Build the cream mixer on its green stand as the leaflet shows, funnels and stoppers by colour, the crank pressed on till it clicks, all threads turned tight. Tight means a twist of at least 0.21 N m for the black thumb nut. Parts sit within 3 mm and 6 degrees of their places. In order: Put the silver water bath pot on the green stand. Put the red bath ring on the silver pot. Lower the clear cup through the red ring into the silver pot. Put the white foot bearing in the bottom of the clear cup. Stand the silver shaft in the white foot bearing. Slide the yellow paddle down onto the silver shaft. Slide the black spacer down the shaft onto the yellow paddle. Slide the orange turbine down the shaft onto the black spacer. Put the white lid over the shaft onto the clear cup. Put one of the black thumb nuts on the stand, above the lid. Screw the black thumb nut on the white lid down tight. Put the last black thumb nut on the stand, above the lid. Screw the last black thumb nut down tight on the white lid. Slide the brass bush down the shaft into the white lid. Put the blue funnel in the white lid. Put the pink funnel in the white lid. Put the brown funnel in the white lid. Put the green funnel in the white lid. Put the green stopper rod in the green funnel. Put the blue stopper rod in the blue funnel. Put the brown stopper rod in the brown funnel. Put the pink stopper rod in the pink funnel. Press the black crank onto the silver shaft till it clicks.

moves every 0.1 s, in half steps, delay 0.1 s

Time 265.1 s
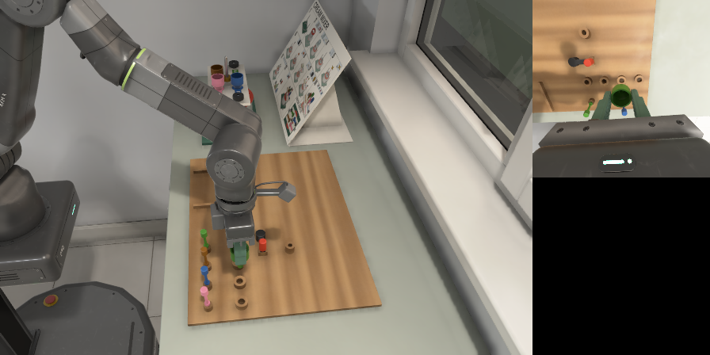C542 R489667387500600500516500401035e421551414

R493464607500486500500
R494464605502486501500
R494464605503486499500
R494466605503486499500
R491466607500484500500
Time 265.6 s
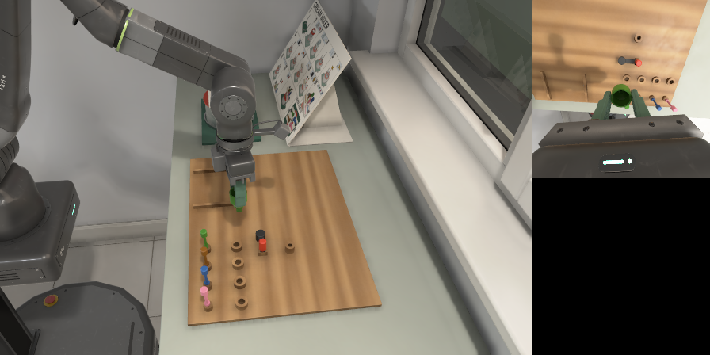C542 R488657415500600500528500404035e412546427

R493464607500484500500
R493464607502484501500
R494466605502482501500
R494466605500482500500
R494466605500482500500
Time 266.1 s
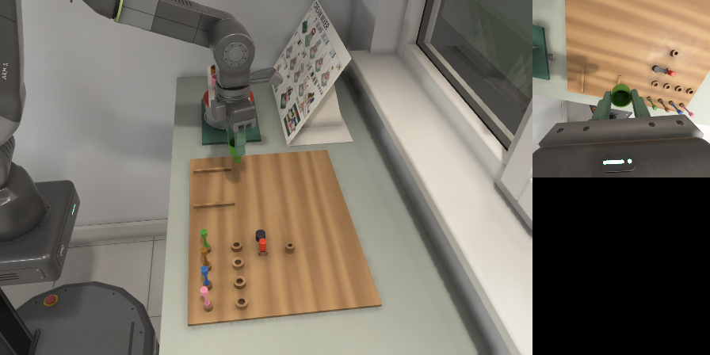C542 R486647447500600500544500410035e405543440

R492466605502484501500
R494466605502484501500
R494466605501482498500
R494468605501482498500
R494468605502484501500
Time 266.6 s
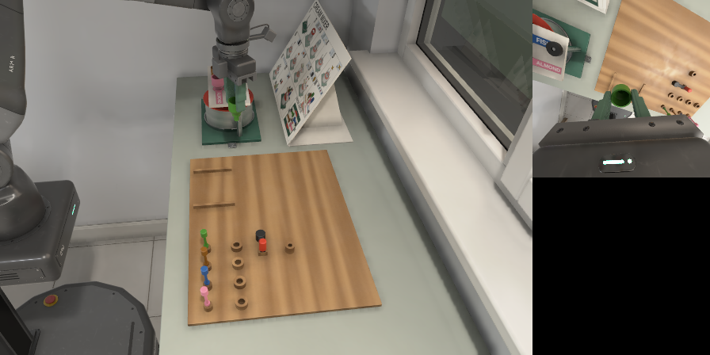C542 R485639473500600499556499417035e403544448

R494470605502484501500
R493470607502484501500
R491470607500484500500
R494472605500484500500
R494476605502486501500
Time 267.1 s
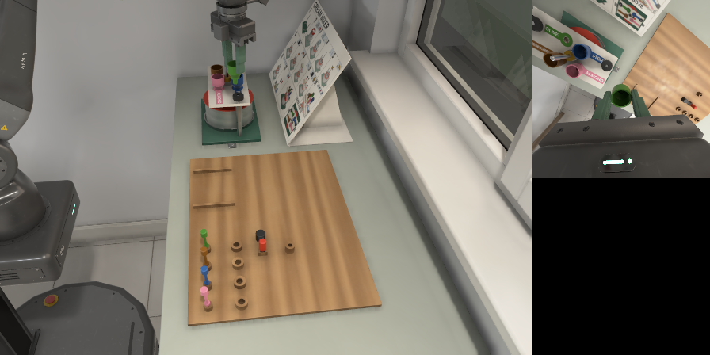C542 R483631502500600499568500427035e404548460

R493482607503488499500
R493488607501488498500
R492498605500488500500
R495518593502492501500
R494540573502494501500
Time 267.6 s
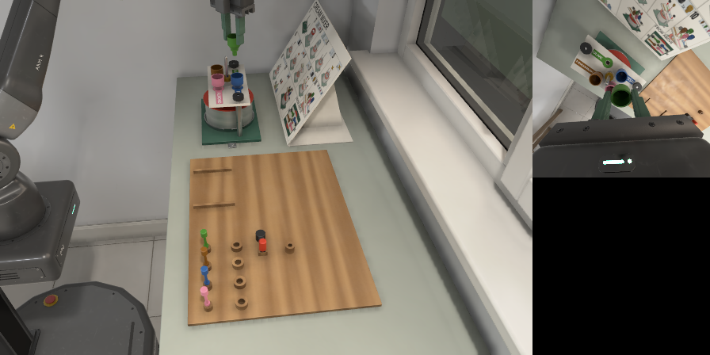C542 R482628531500600499576500435035e408559476

R496564542
R498580516
R498566504
R498540499501500498500
R497518497
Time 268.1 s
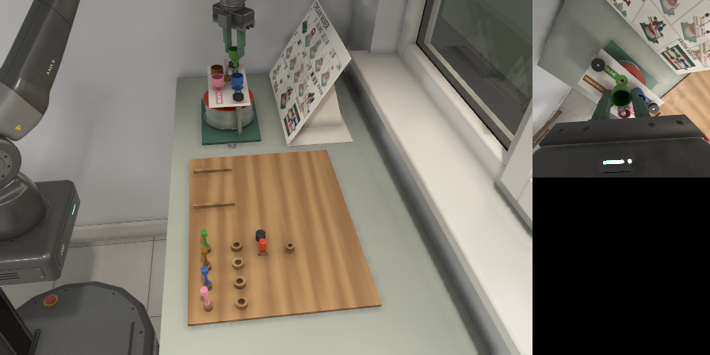C542 R481644542499600500578500437035e411567485

hold
hold
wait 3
R500498496
hold
R498498495
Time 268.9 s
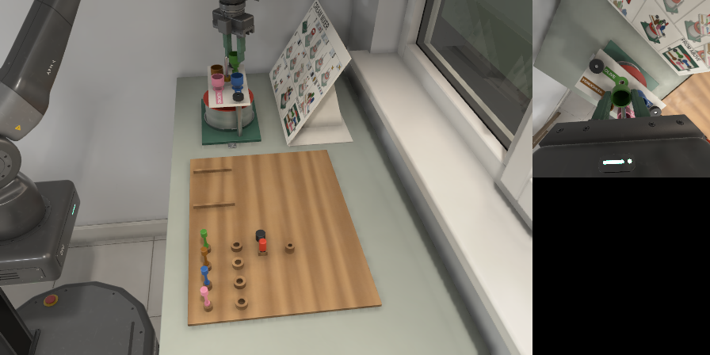C542 R481647542500600500578500437035e411567485

hold
hold
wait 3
R499506497
R499516497
R498524499
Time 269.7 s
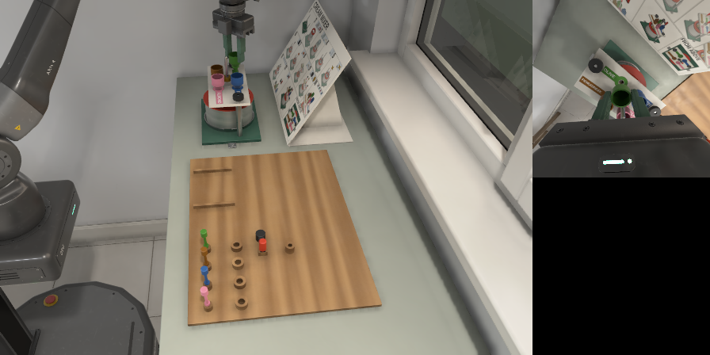C542 R481647542500600500578500437035e411567485

R498524499
R498522499
R499520497
R499518497
R498514499
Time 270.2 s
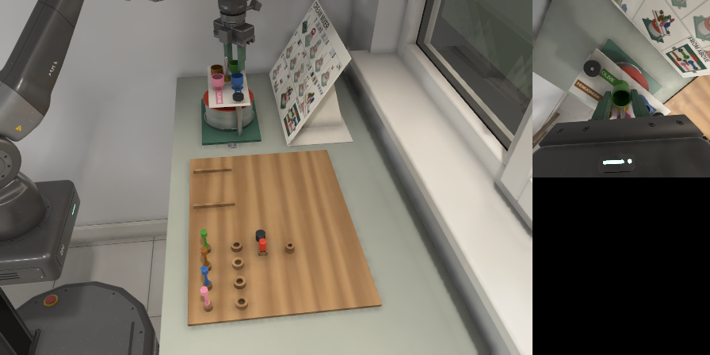C542 R481654542500600500578500437035e412569486

R496508498
hold
hold
R499498497
R499498497500500500510
R499498497500500500509
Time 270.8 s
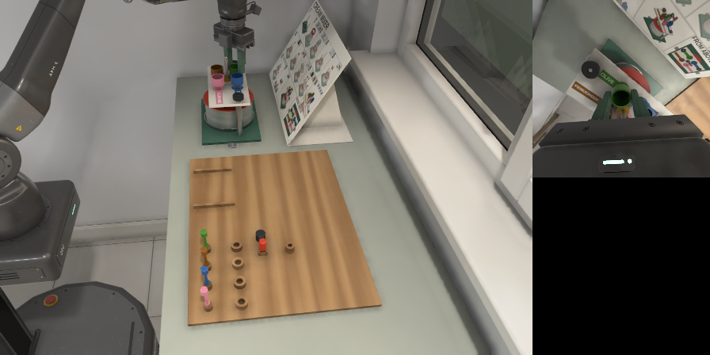C542 R481656542500600500578500437035e412569487

hold
hold
hold
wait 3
R499482497
R497462497
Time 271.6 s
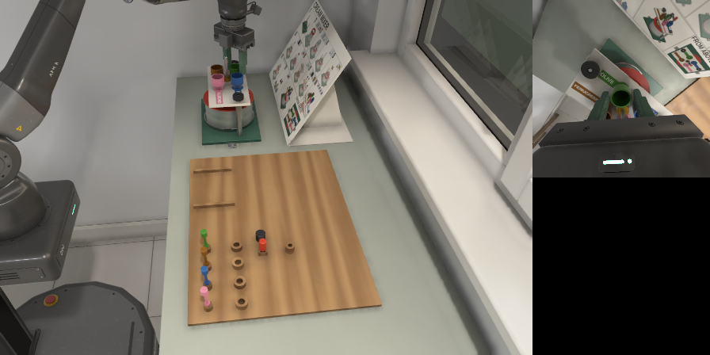C542 R481656542500600500578500437044e412570487

R497432492
R496410483
R495414459500504500500
R493434432500508500486
R492462408500512500500
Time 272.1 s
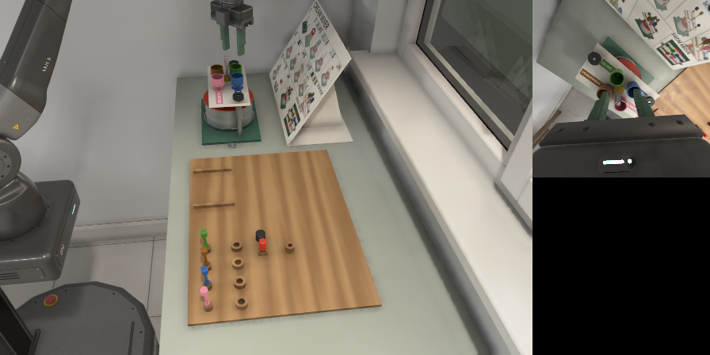C542 R480636534500600500576500435044e408560478

R489484394500514500500
R487500389500516500500
R487508389500518500500
R489514390500518500500
R489516390500520500500
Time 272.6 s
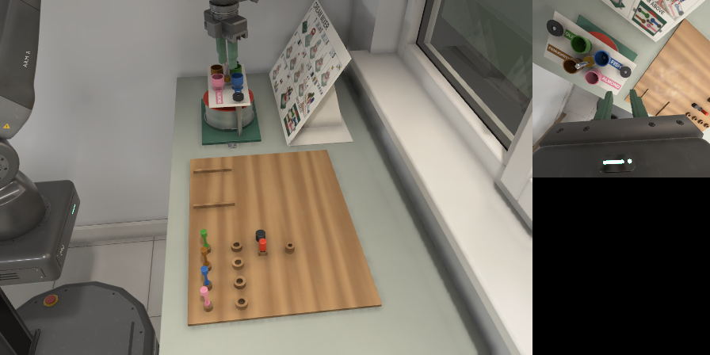C542 R478636508500600500567500426030e403549464

R487518389499522502500
R487520389497522501500
R489522390498520499500
R489522390500520500500
R489522390500522500500
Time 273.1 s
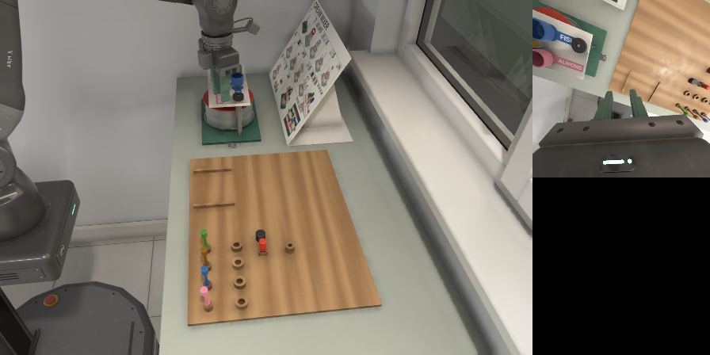C542 R476642479500600500551500414030e399542450

R488522391498522499500
R488524391498522499500
R488524391500522500500
R488524391500520500500
R488526391498520499500
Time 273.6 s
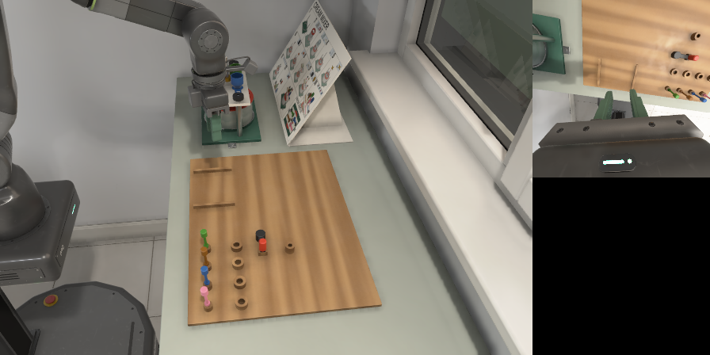C542 R473649450500600501533501405030e397539439

R490528392498518499500
R489528394500518500500
R489532394500516500500
R488534396498514499500
R490538403498512499500
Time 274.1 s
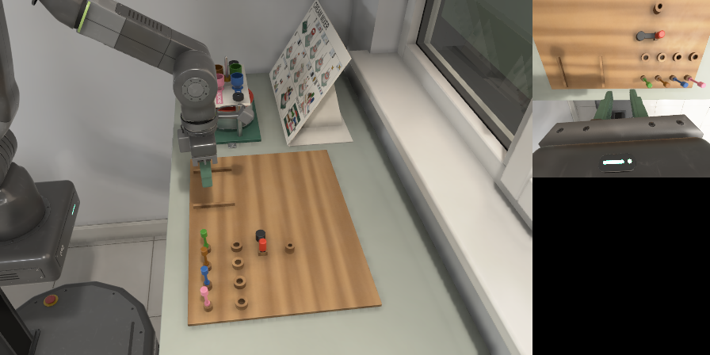C542 R471657421500600501517501401030e399539430

R490538414498510499500
R492534441
R496526468
R498514488
hold
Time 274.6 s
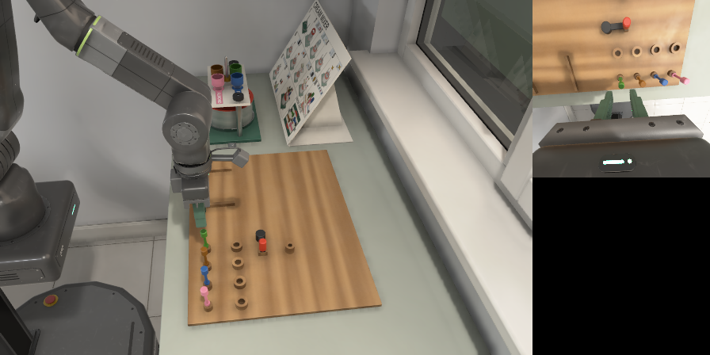C542 R469666404500600500511500401030e405542423

hold
hold
hold
R498500504
hold
hold
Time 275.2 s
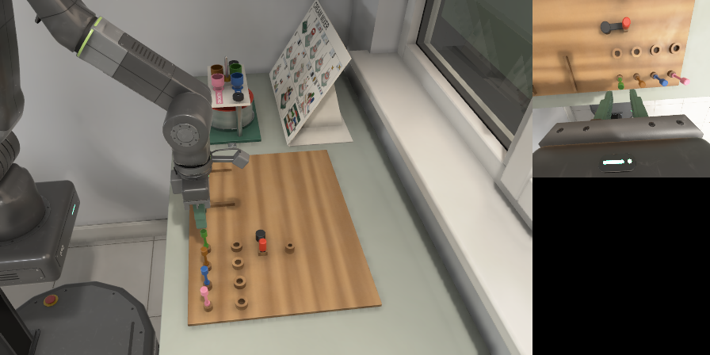C542 R469666405500600500511500401030e406542423

R497498501
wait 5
R497512501
R498528499
R500540500
R500546500
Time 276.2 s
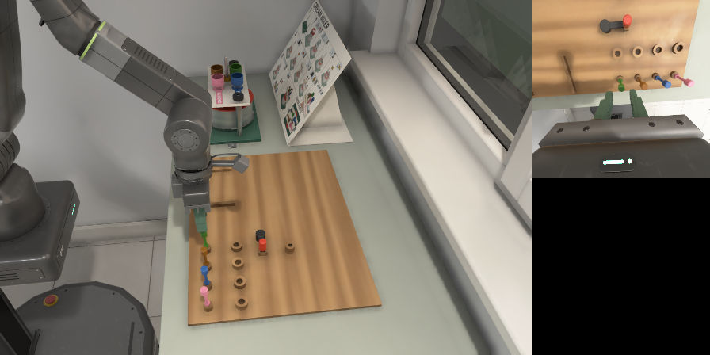C542 R469670405500600500511500401030e408543423

R499538502
R497526501500502500500
R497512501
R498504499500500500500
hold
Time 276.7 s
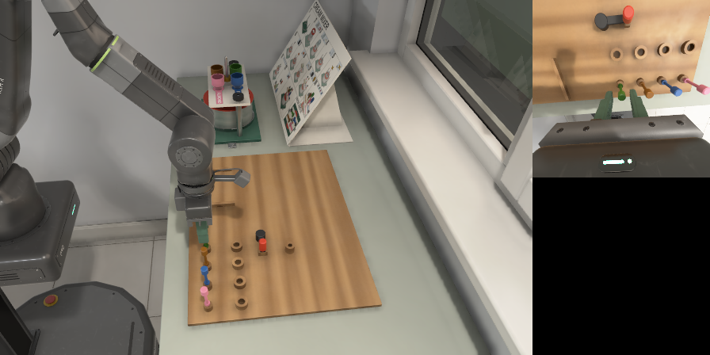C542 R469678405500600500510500401030e414547423

R498498499500500500496
hold
R497498501500500500496
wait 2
R498500499500500500496
hold
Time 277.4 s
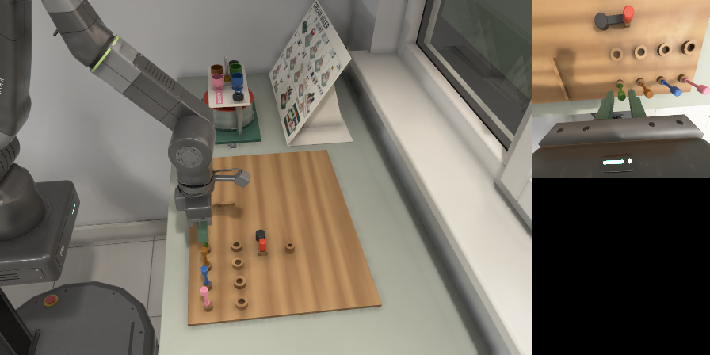C542 R469678405500600500511500401026e414547422

R498498499500500500496
hold
R499498502501500498496
hold
R497498501500500500496
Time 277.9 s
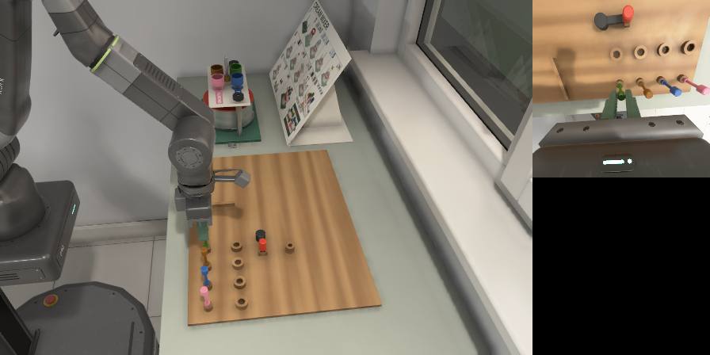C542 R469678405500600500511500401014e414547422

hold
R498500499500500500496
hold
hold
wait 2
R498490499
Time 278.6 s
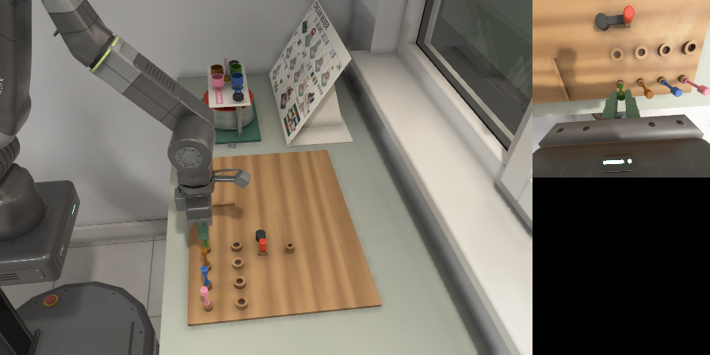C542 R469678405500600501511501401013e414547422

R497476501
R498454506
R500438517
R501432546
R502436574
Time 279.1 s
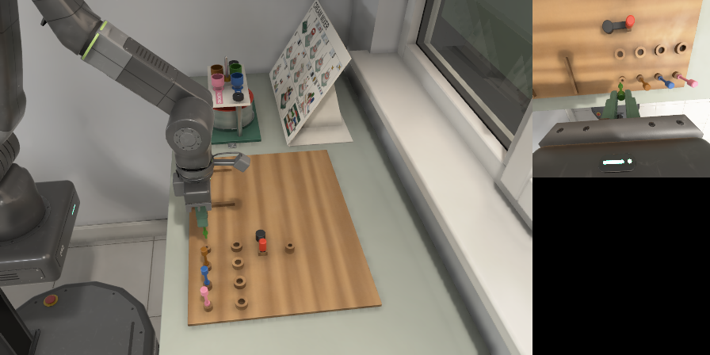C542 R470667407500600500511500401013e408543423

R503442594
R504448601500500500500
R504454601
R504458601500500500500
R506458602
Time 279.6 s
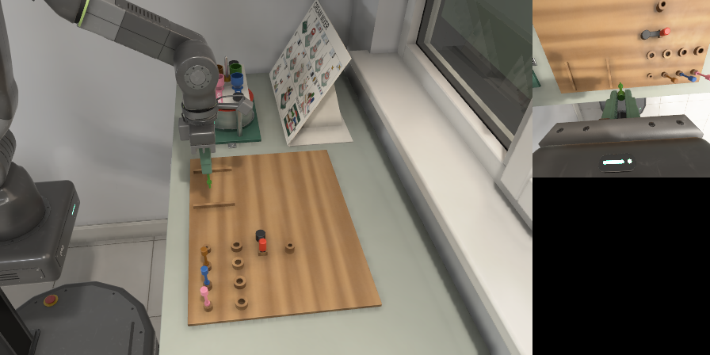C542 R471653433500600499511499401013e397539432

R505458604499500502500
R505460604
R503462603
R503462603
R503462603500500500500
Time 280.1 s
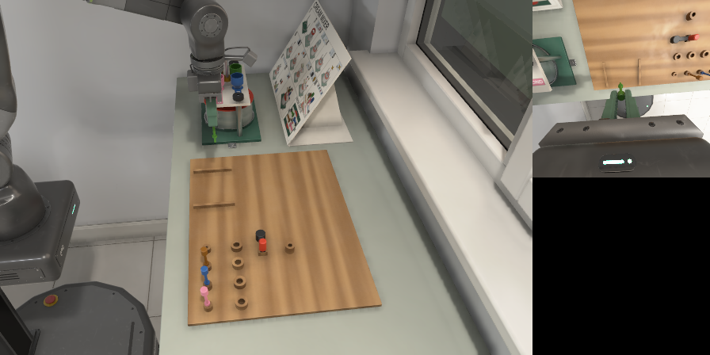C542 R472643461499600498511498401013e394539441

R506462602
R506462602
R505464604500500500500
R505464604
R503464603
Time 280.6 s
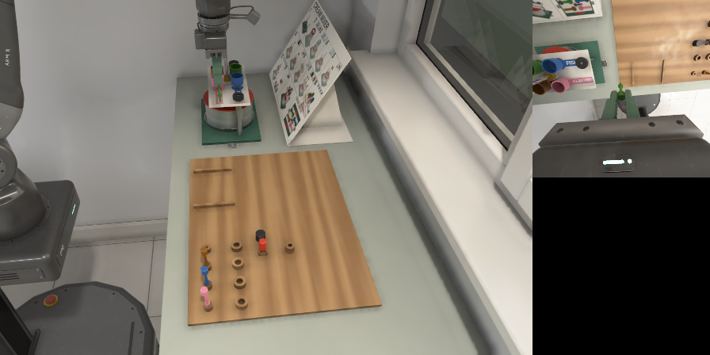C542 R474633489499600497510497401013e396542451

R503464603500500500500
R505468604
R504470606
R504472606500498500500
R505476604
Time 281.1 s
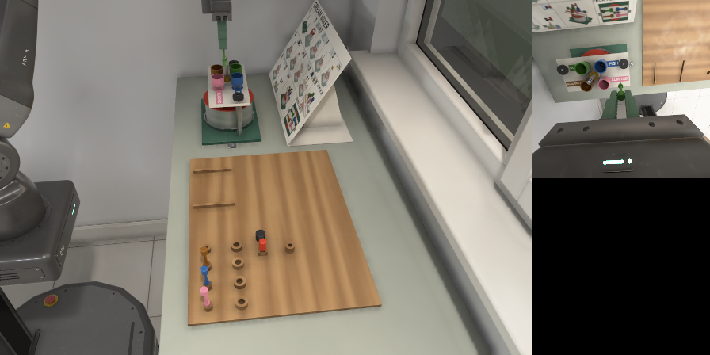C542 R476624518499600496511497401013e401549465

R504490601
R503504592
R503530568
R501550539
R500548515
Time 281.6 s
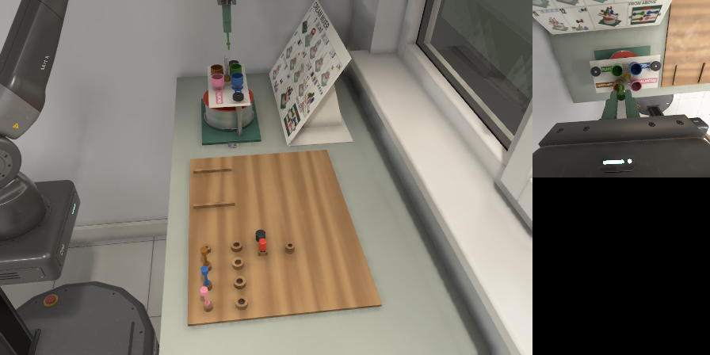C542 R477627541499600496511496401013e407562482

R499536502
R497518497
hold
hold
hold
hold
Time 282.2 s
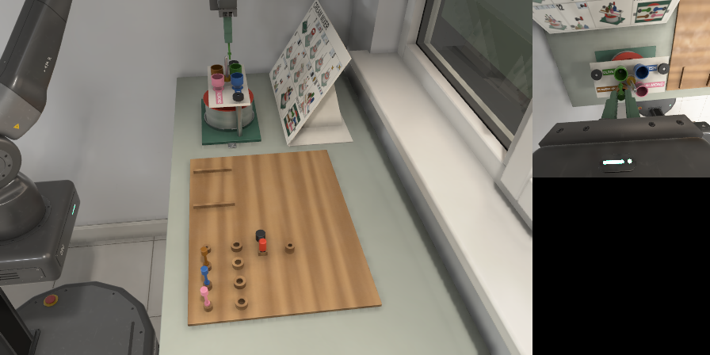C542 R477633543499600496511497401013e408564484

hold
hold
R500498496
hold
hold
hold
hold
hold
R497498497
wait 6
R510504497
R519512497501500503500
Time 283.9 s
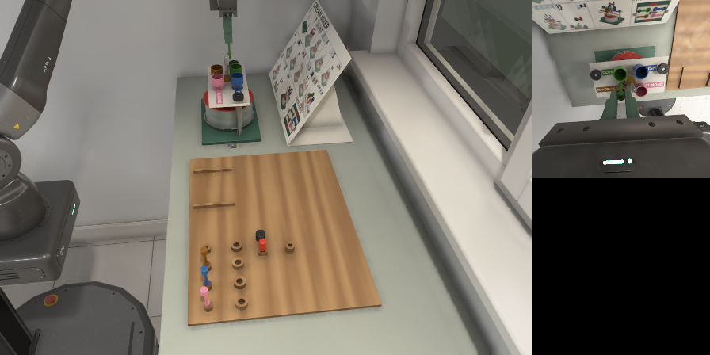C542 R477633542499600496511497401013e408564484

R519530497
R512544496501500503500
R503546499502500501500
R501544498
R498534499
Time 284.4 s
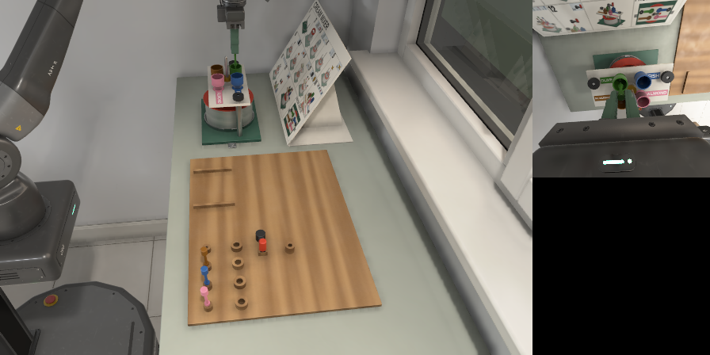C542 R481642542497600497511497401013e412569486

R497528497
R496520498
R499518497
hold
R499502497
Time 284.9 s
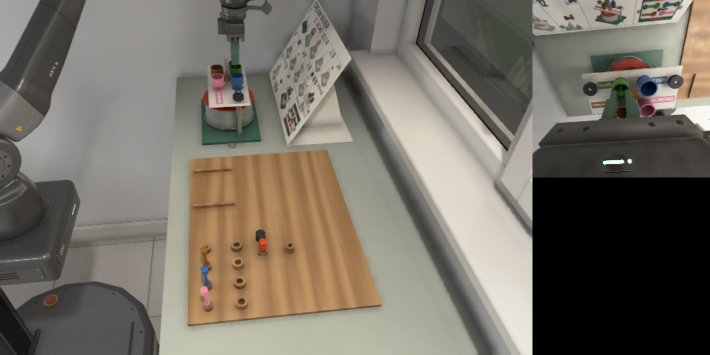C542 R481650542498600497511498401013e412570487

hold
hold
R498498499500500500511
hold
hold
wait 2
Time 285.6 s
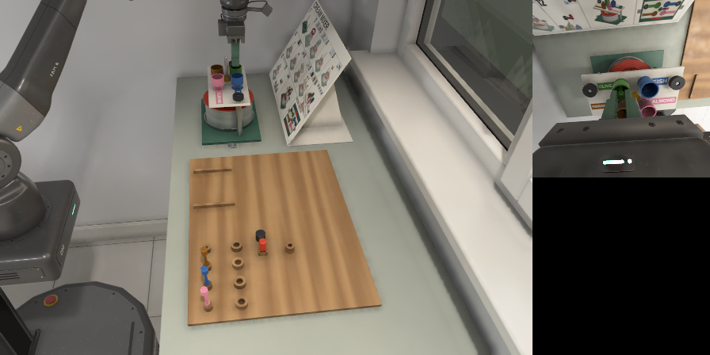C542 R481651542497600497511498401021e413570487

hold
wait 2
R497478497
R497456497
R497436497
R497432490
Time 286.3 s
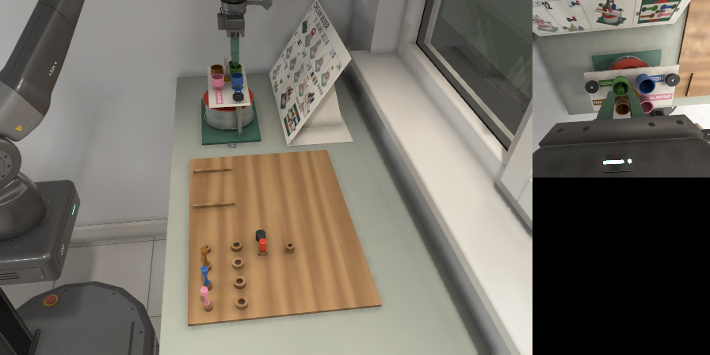C542 R481645542497600497511498401024e412569486

R498448469
R496472440
R493490411
R492500393500500500506
R491506389
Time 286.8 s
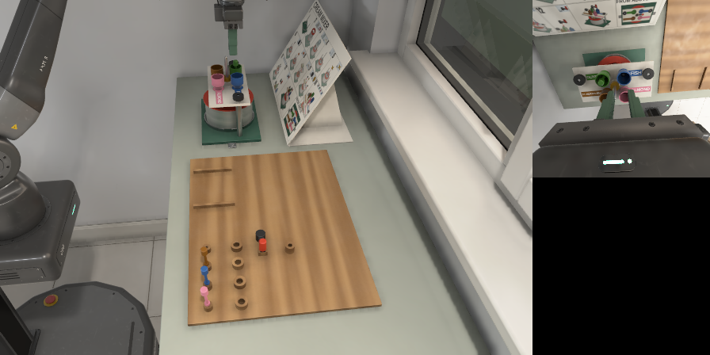C542 R480636528498600498511498401024e409560478

R491508389
R491508389501500498500
R490510386
R490510386
R491512389
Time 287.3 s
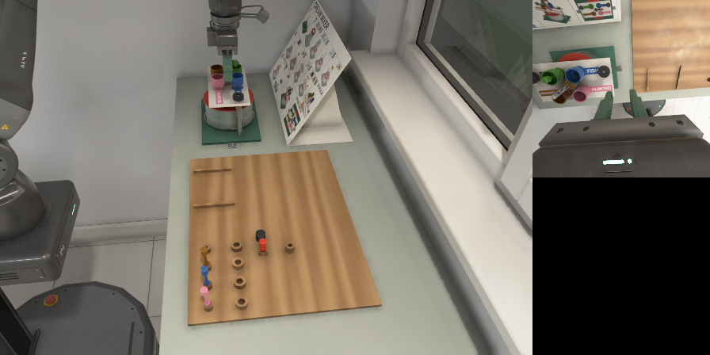C542 R479639498498600498511499401030e403548460

R493512389
R491514389
R491514389
R491514389501500498500
R491514389
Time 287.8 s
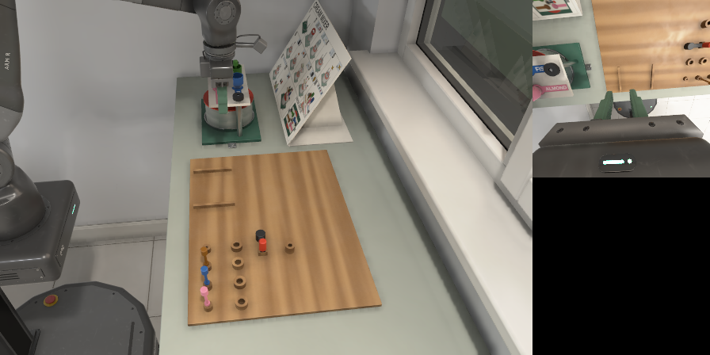C542 R477643468498600499511499401030e400542447

R491516389
R491518389
R491518390
R491518390
R493518391
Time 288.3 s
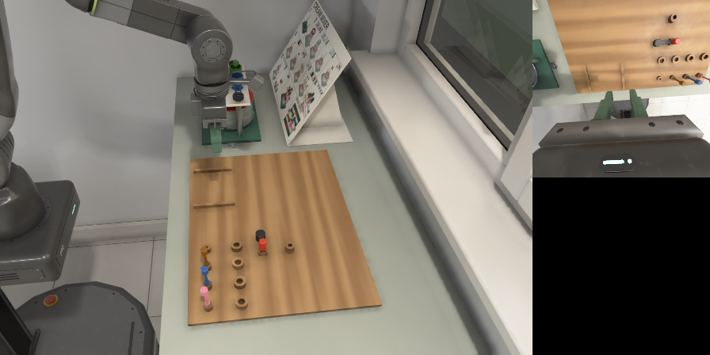C542 R475648439499600499511500401030e398539436

R493520391501500498500
R493522391
R491524390
R492526393
R492528393
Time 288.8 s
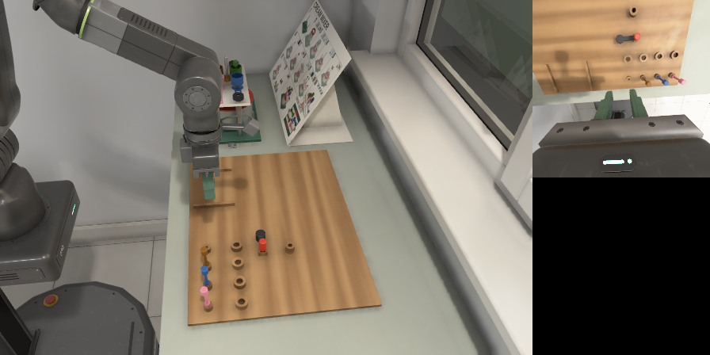C542 R474654409500600500511500401030e401540425

R491530395
R493534400
R493538411
R494532439
R496524468
